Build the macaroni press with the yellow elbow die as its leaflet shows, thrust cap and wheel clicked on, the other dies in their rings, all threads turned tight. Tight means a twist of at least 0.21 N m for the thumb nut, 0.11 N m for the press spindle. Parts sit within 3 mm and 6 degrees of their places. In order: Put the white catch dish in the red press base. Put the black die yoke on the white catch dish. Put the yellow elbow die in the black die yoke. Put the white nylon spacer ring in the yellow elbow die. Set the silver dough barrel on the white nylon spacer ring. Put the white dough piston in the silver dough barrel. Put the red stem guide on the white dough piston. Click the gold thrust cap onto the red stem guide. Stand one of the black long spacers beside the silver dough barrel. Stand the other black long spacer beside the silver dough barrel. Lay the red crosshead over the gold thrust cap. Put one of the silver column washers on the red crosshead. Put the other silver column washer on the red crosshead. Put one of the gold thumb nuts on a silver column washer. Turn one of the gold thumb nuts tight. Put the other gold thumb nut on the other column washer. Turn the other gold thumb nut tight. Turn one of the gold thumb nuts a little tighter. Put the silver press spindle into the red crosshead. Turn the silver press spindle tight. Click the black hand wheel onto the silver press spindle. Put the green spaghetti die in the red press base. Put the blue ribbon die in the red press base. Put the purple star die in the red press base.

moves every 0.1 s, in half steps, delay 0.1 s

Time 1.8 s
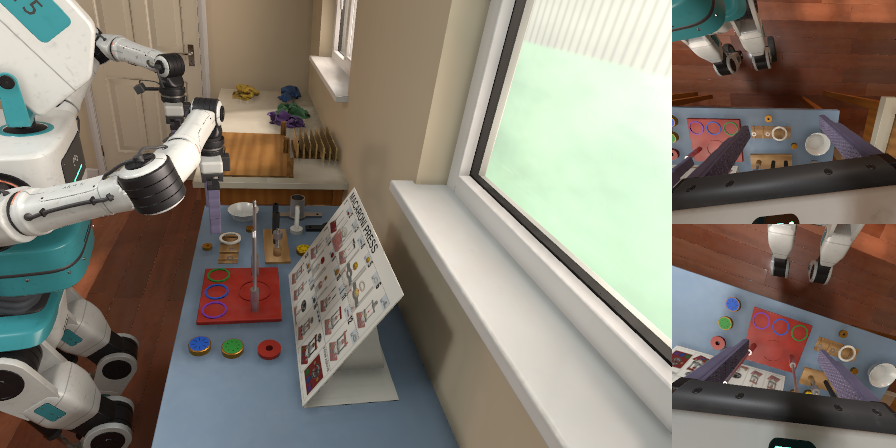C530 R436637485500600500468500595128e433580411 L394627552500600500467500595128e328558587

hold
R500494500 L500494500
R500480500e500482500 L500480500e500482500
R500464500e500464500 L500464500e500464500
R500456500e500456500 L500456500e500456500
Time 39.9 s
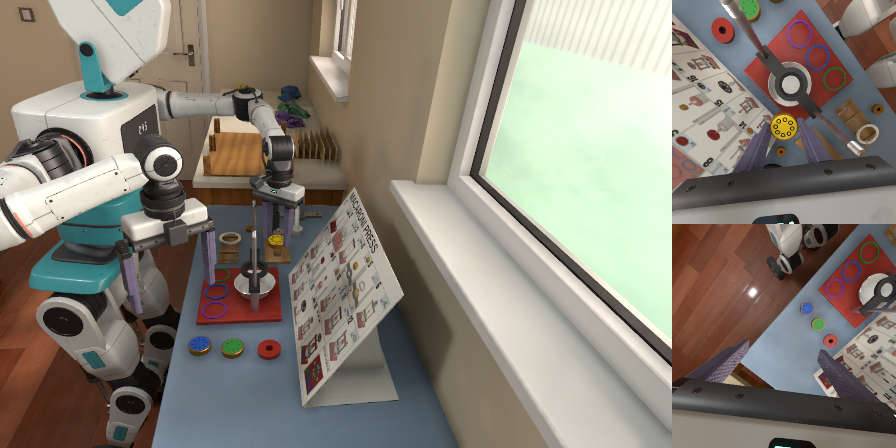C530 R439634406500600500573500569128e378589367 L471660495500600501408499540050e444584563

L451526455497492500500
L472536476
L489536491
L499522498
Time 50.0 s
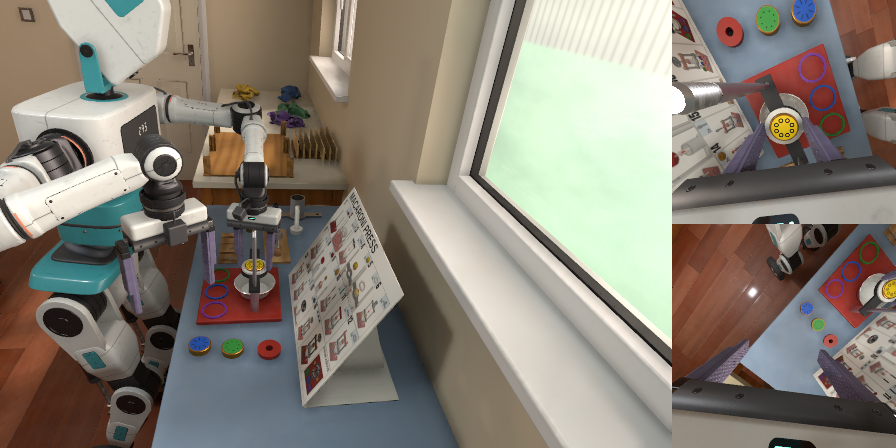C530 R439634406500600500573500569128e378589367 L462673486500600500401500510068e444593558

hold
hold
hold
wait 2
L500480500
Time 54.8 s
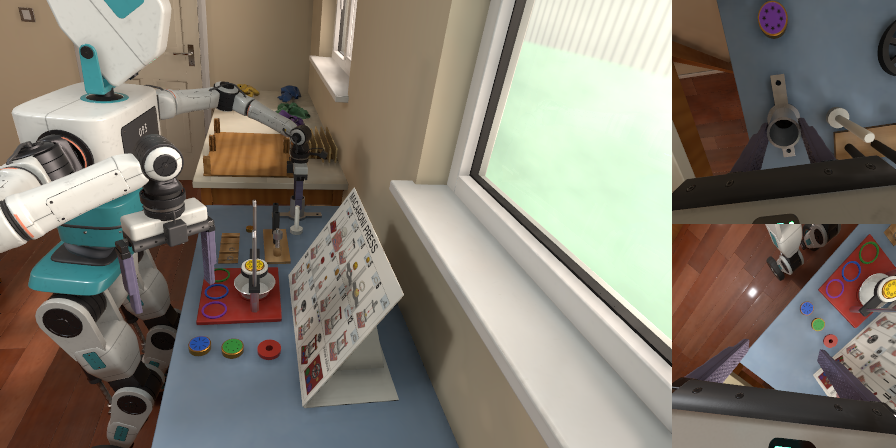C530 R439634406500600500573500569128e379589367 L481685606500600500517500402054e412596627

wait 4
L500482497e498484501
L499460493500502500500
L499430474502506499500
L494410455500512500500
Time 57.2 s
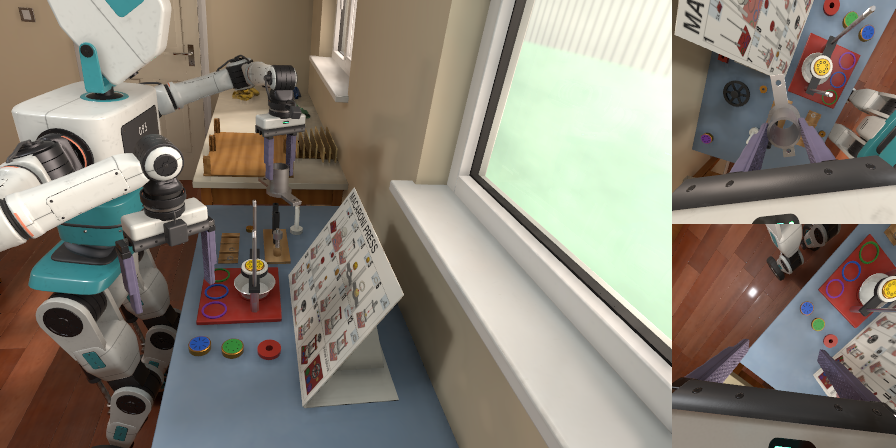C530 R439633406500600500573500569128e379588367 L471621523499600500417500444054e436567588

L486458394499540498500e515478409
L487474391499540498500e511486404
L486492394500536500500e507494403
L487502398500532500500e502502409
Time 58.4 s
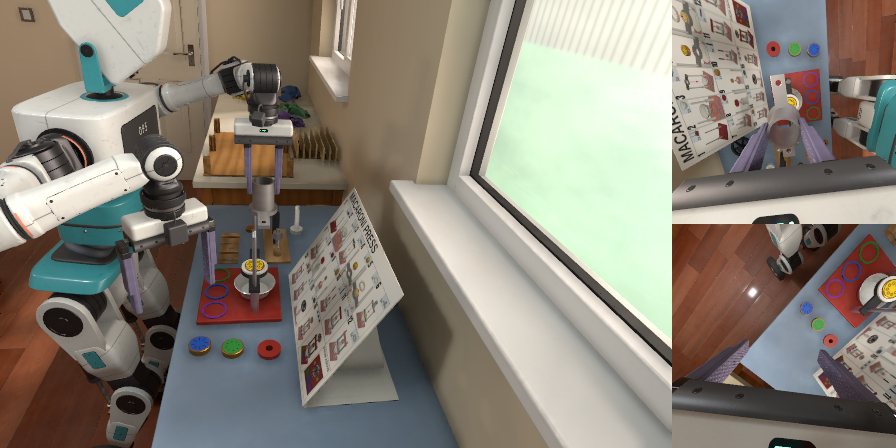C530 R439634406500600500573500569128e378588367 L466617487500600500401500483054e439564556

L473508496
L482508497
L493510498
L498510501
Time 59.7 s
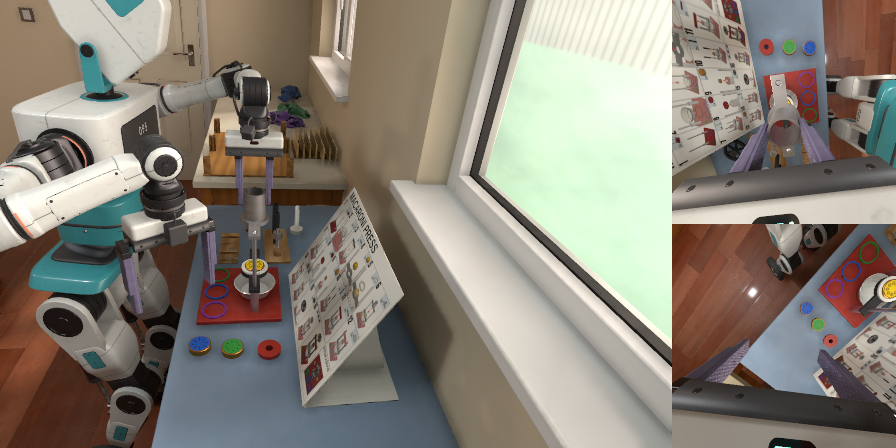C530 R439634406500600500573500569128e378588367 L462625486500600500401500483054e440567557

hold
hold
hold
L500518500
L500542500
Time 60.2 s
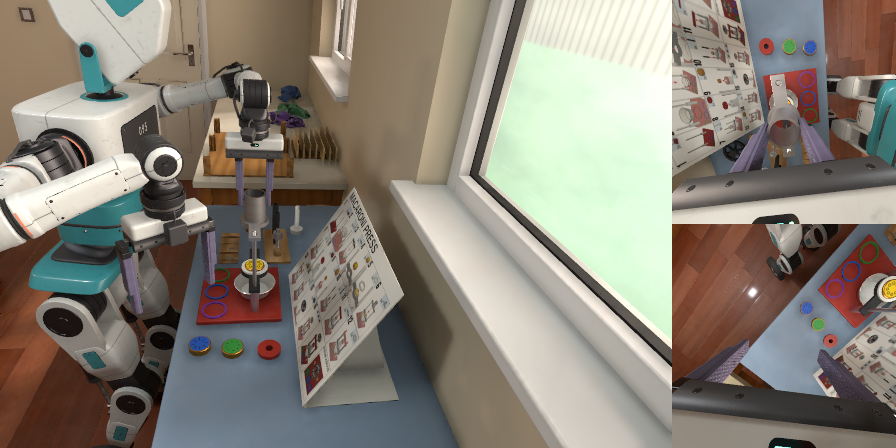C530 R439634406500600500573500569128e378588367 L462627486500600500401500483054e440568557

L498566501
L500582500
L500594500
L500592500
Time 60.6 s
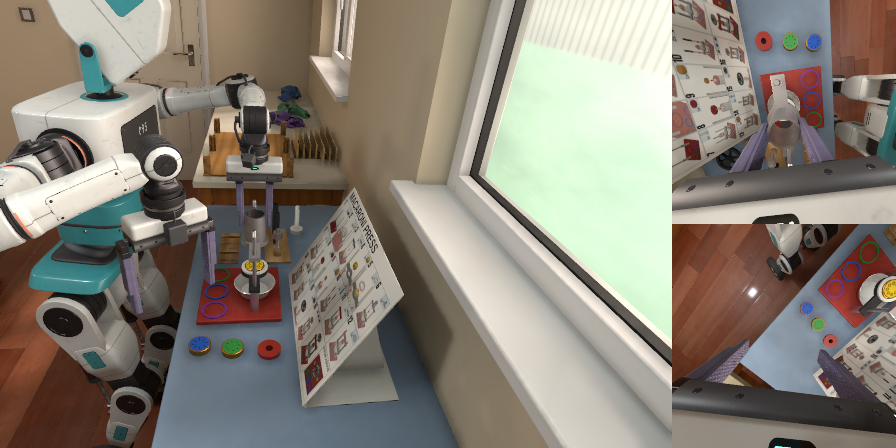C530 R439634406500600500573500569128e378588367 L462645486500600500401500483054e443577558

L498574501
L498552501
L498532501
L499520498
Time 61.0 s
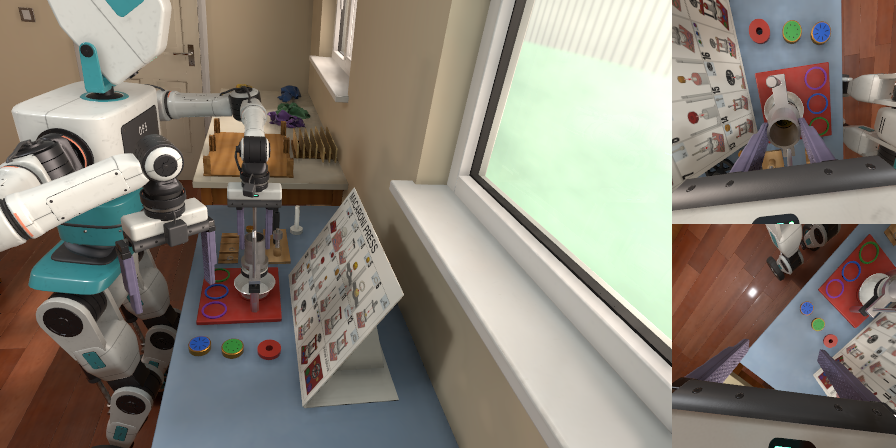C530 R439634406500600500573500569128e378588367 L462659486499600500401500483054e444584558

L500508500
hold
hold
L500502500500500500511
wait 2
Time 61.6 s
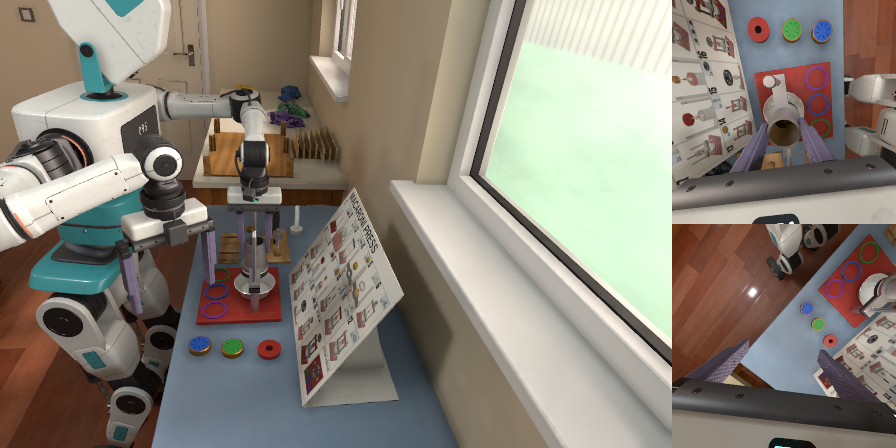C530 R439634406500600500573500569128e378588367 L462660486500600500401500483054e444585559

hold
hold
hold
hold
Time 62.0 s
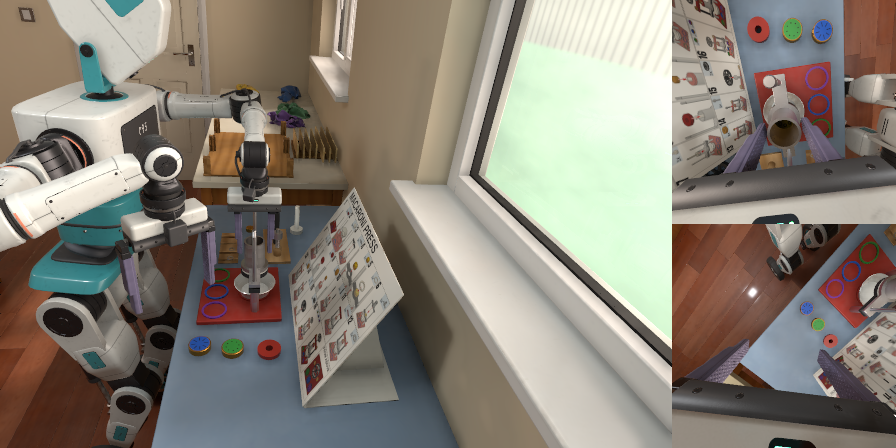C530 R439634406500600500573500569128e378588367 L462660486500600500401500483065e444585559

hold
L500480500
L500458500
L500436503
L496426511
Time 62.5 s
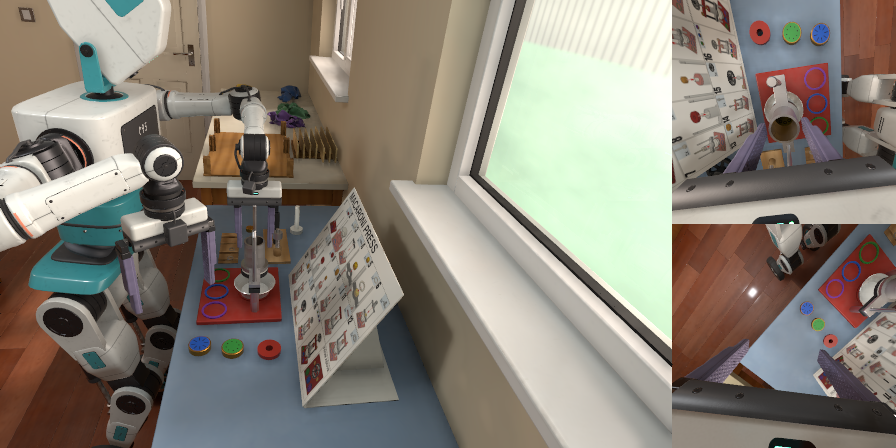C530 R439634406500600500573500569128e378588367 L462652486500600500401500483065e444581559

L490446537500498500500
L481476568501496502495
L479502599501496502500
L480518619500496500486e483500616
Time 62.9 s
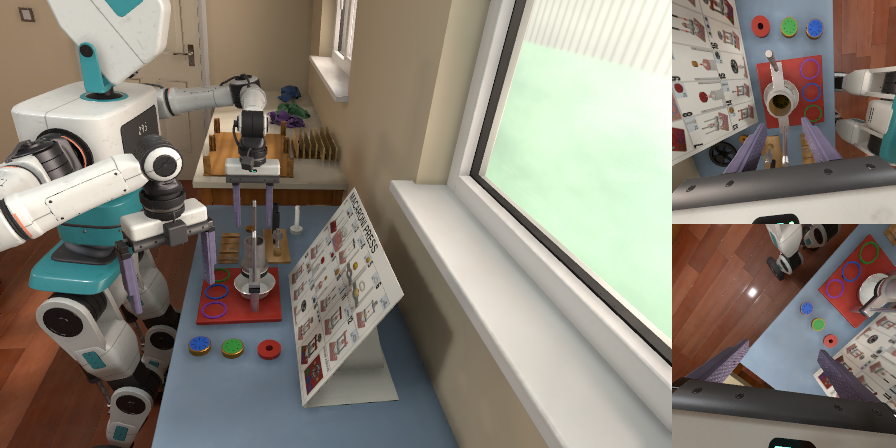C530 R439634406500600500573500569128e378588367 L458645500500600500402500481065e442577573

L486526629500494500500e473506623
L497526633501492502490e463514620
L510528633501492502500e455518611
L523530633501492502493
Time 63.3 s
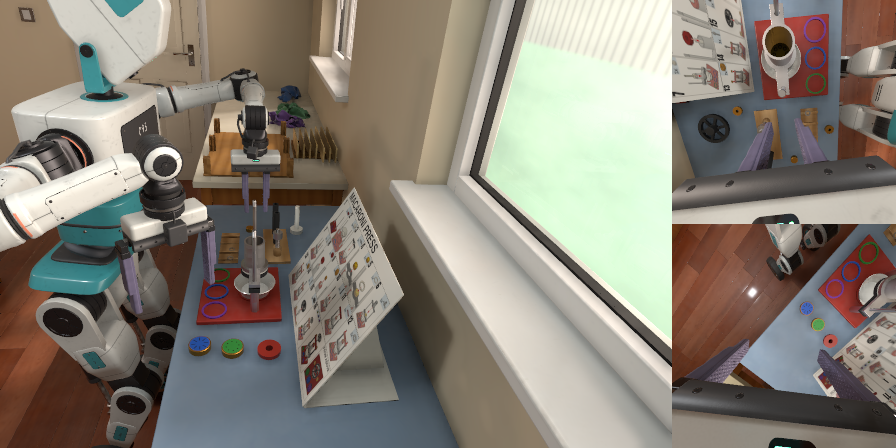C530 R439634406500600500573500569128e378589367 L458650529501600499403500476041e434579600

L536528627501492502500
L548528622501492502500
L560526617503494500500
L569526612503494500500
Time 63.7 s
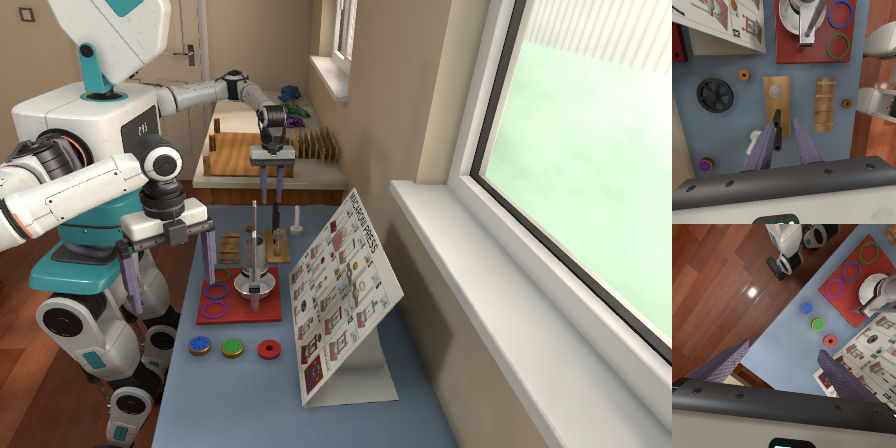C530 R439634406500600500573500569128e378589367 L468656556500600499404500471034e423584617

L574534600502494499500
L571540584502496499500e498516504
L555538559502498499500e505510496
L536528533
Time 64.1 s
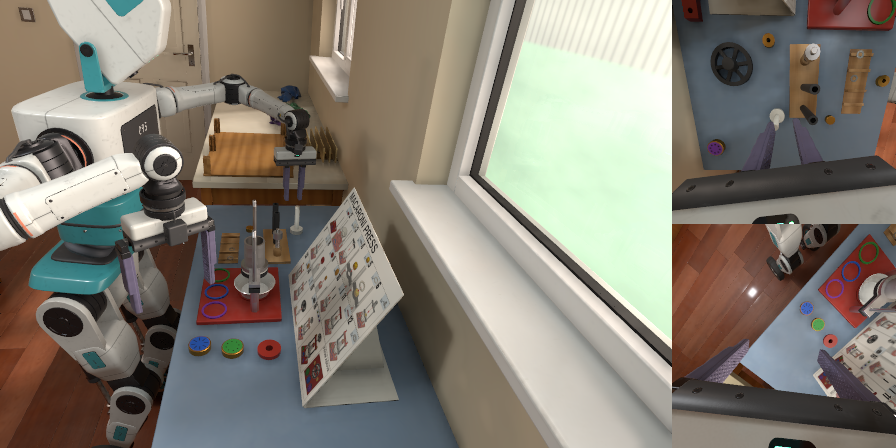C530 R439634406500600500573500569128e378588367 L482664574499600500405499468034e422588619

L517516514
hold
hold
hold
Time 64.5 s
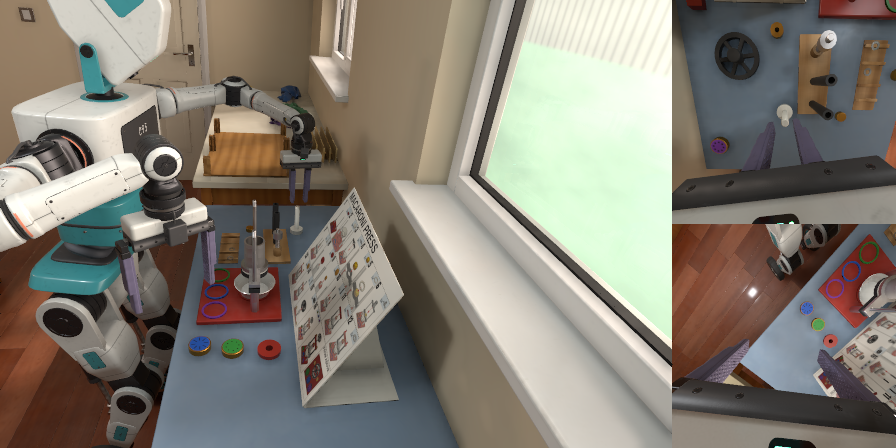C530 R439634406500600500573500569128e379589367 L484666576500600500405500468034e422589618

hold
L500512500
L497526503
L497538503
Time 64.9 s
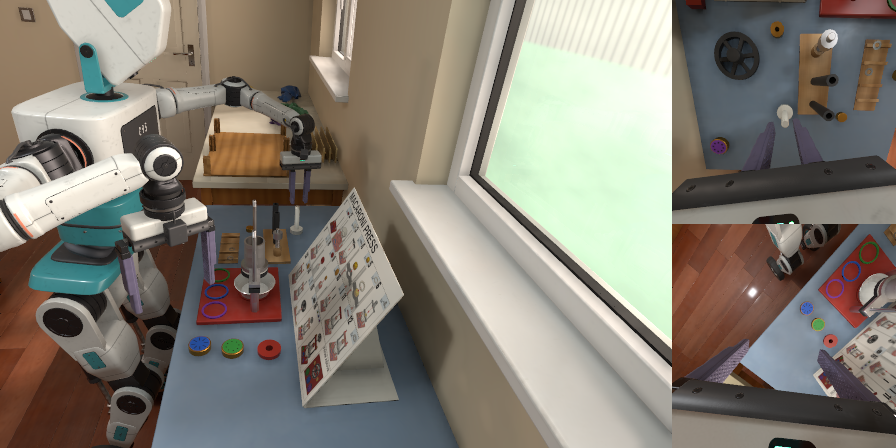C530 R439634406500600500573500569128e379589367 L484669576500600500405500468034e422590618

L497544503
L498538501
L500526500500500500466
hold
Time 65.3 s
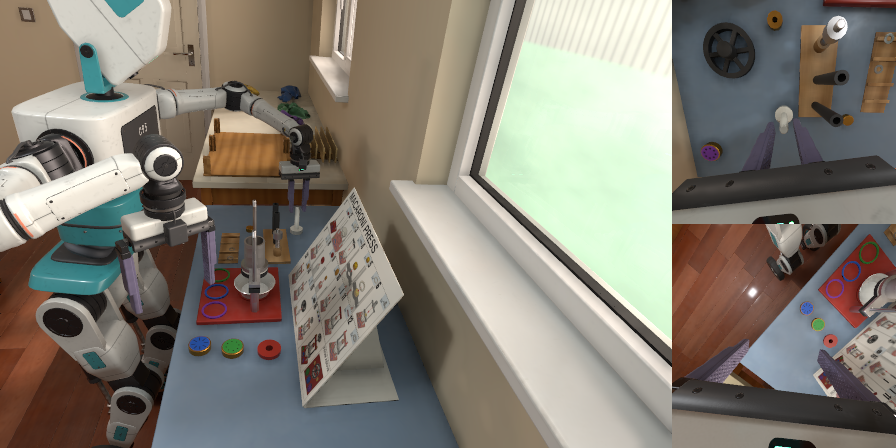C530 R439634406500600500573500569128e379589367 L483677577500600500405500468034e423593618

L500502500
hold
hold
hold
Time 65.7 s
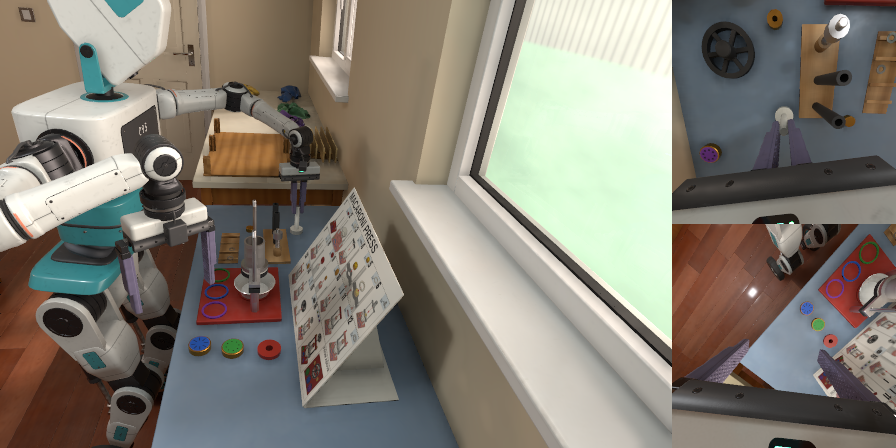C530 R439634406500600500573500569128e379589367 L483677577500600500405500468015e423593618

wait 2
L500482497
L501460486
L502444459500498500500
L502436431
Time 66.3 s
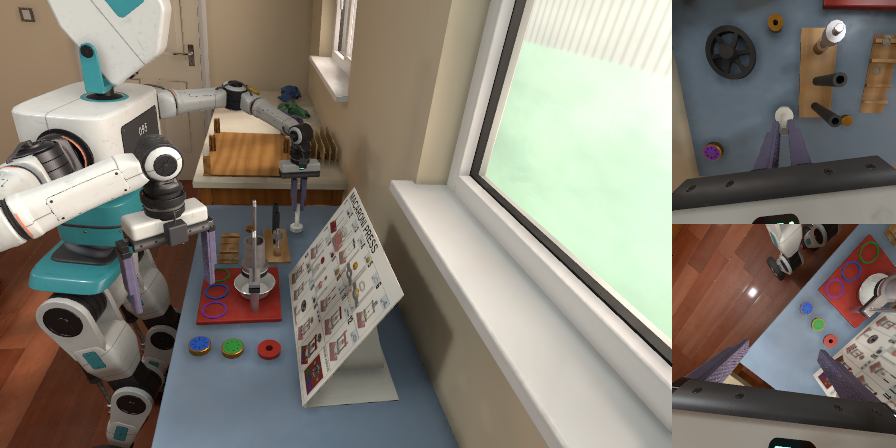C530 R439634406500600500573500569128e379589367 L484671575500600500405500467015e424591617

L502432412500498500500
L499432406e534466453
L495432405500498500500e533464449
L491434403500496500500e533462440
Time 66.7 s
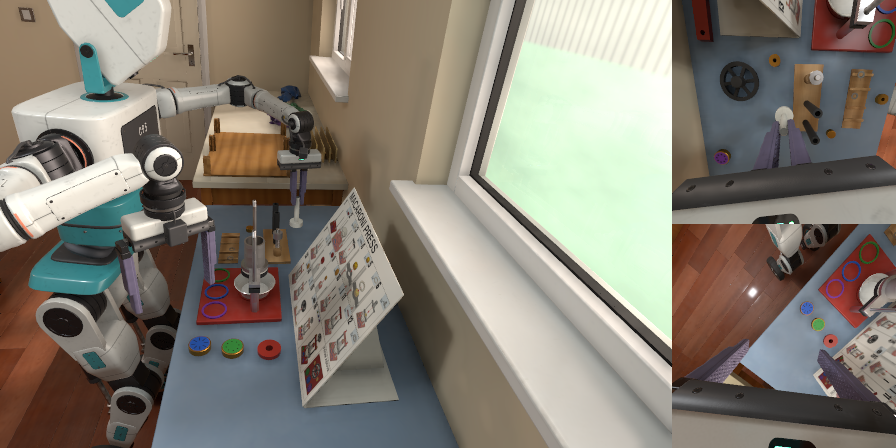C530 R439633406500600500573500569128e378588367 L484657555501600500406501466015e431584607

L488438403498496501500
L484440401498496501500
L479446397
L476450397500496500500
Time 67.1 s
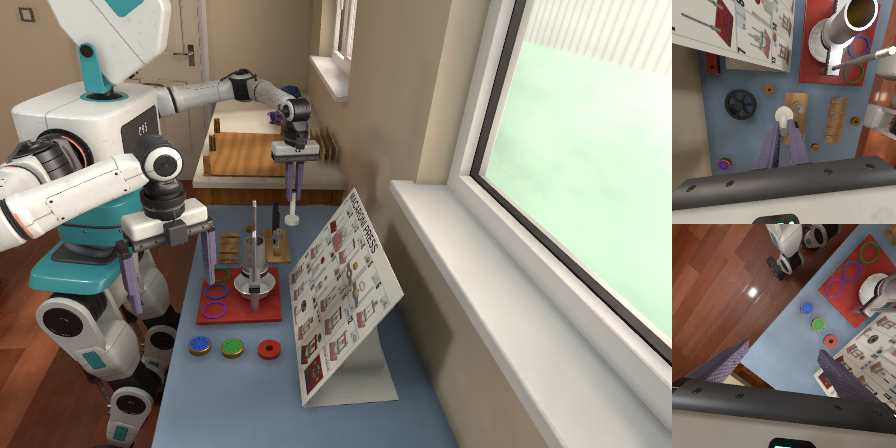C530 R439634406500600500573500569128e379589367 L481643533500600500407500463015e437577592

L472452395
L466452398499496498500
L463454400
L459458401500498500500
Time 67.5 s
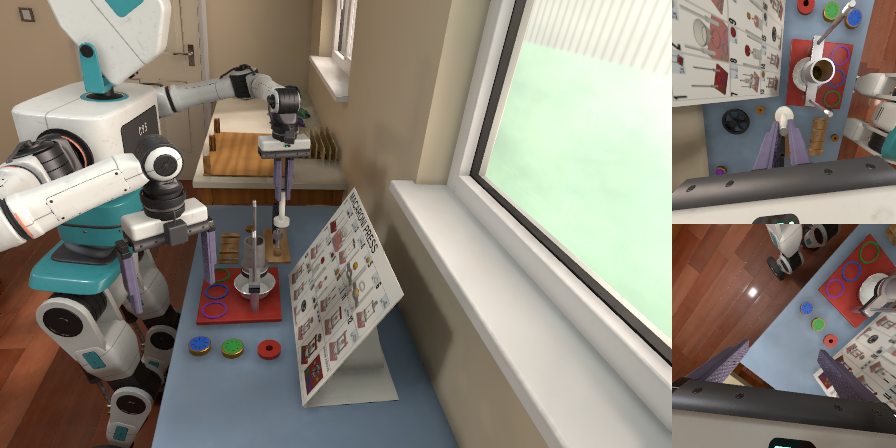C530 R439634406500600500573500569128e379589367 L474632511500600500408500460015e440570575

L456474401500496500500
L453492407
L462502430
L474502454
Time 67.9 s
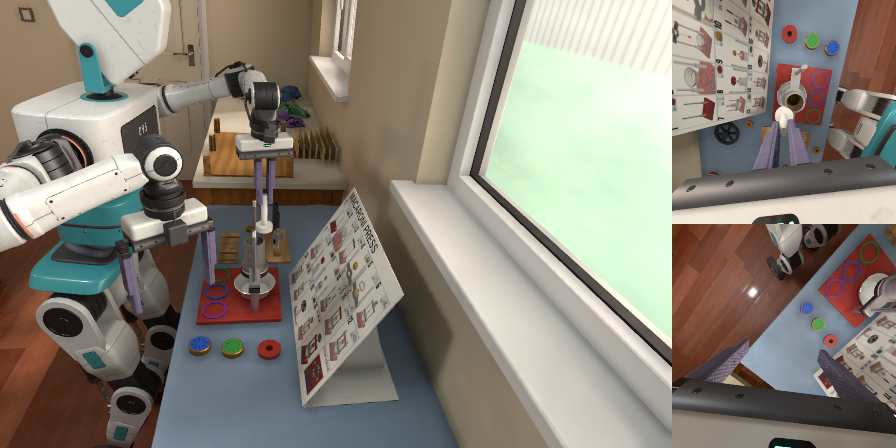C530 R439634406500600500573500569128e379589367 L464628490500600501409501459015e440568559

L488502479
L496502493
hold
hold
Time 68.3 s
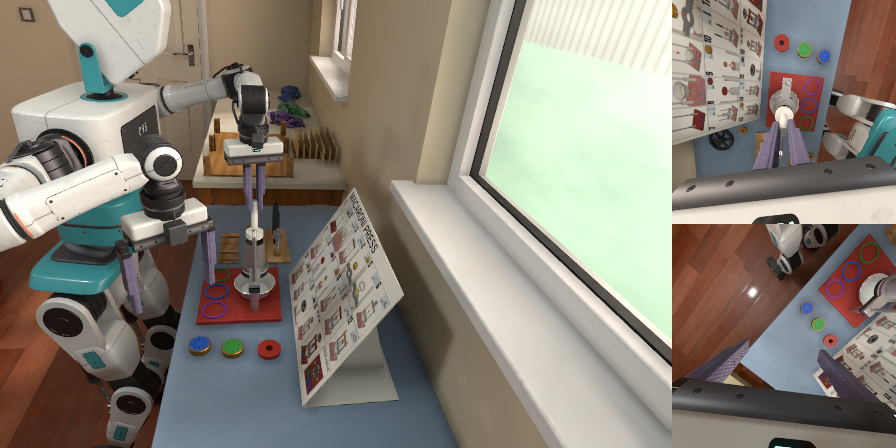C530 R439634406500600500573500569128e378589367 L462628486501600500409501459015e440568557

L501506502
L501514502
L501516502
L500514500
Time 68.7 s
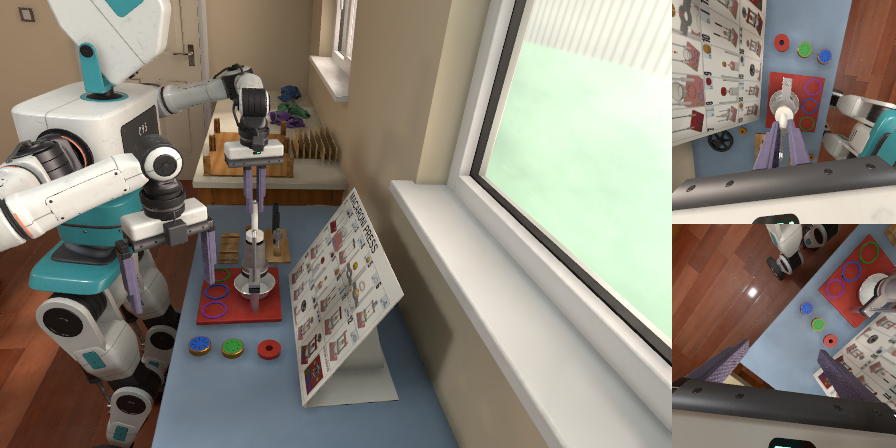C530 R439634406500600500573500569128e378589367 L462631486500600500409500459015e441569558

L500512500
L500510500
hold
hold
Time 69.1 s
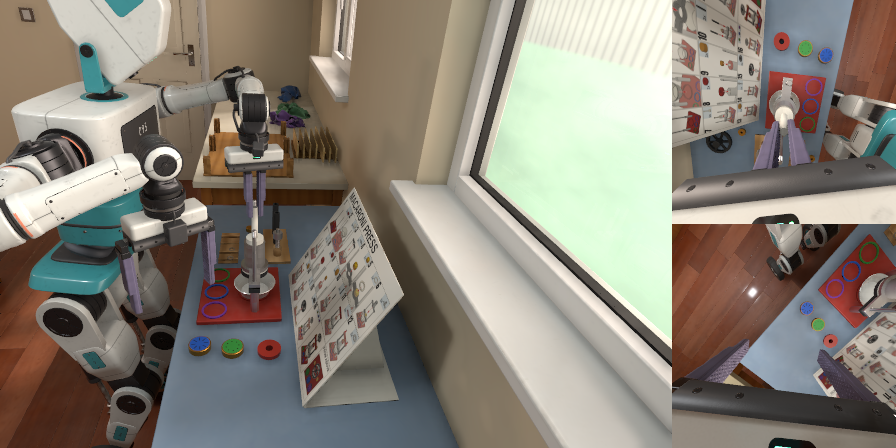C530 R439634406500600500573500569128e378589367 L462633486500600500409501459015e441570558

L500500500
hold
L500502500
L500514500
L500532500
L500552500
L500564500e507524499
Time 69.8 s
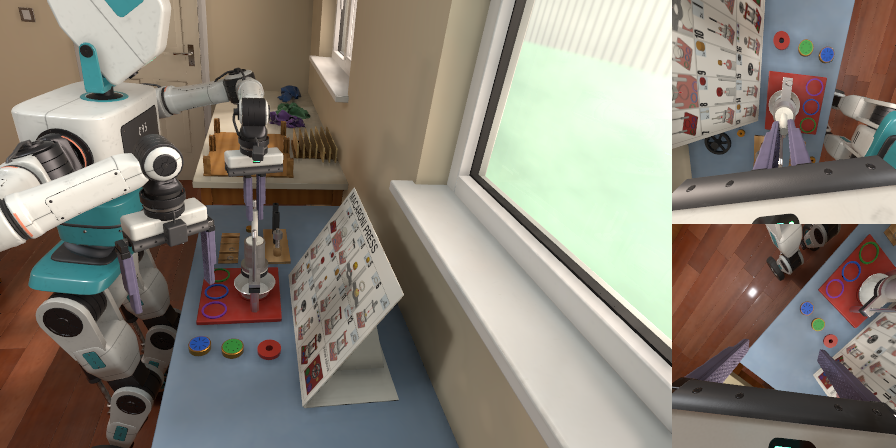C530 R439634406500600500573500569128e378589367 L462638486500600500409501459015e442573558

L500556500
L500540500
L500526500
L500518500
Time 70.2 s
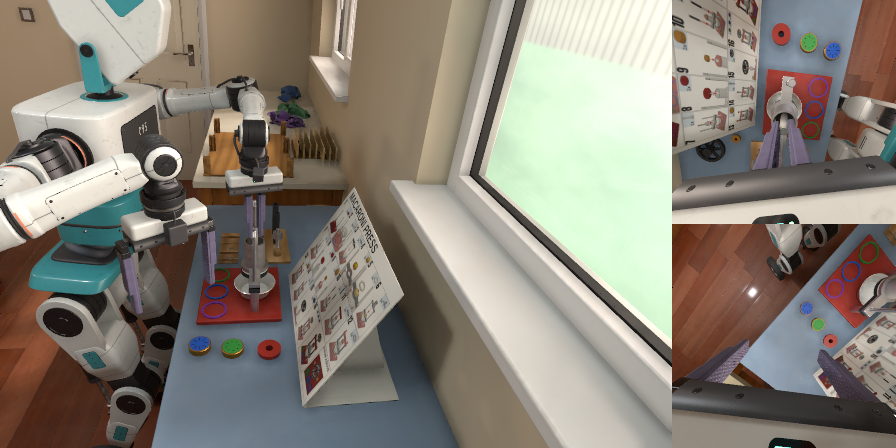C530 R439634406500600500573500569128e378588367 L462649486500600500409501459015e443577558

L500510500
hold
hold
L500502500501500502513
